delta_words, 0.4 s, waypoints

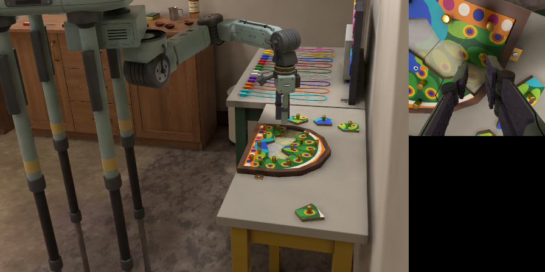R 221 636 1414, 0 100 -1, -3 1 100, 24. Base. Camera 707, -2 44 90, 100 5 0

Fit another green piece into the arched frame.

R right 62 down 11 away 100 tipaway 1 ccw 6 B500500500
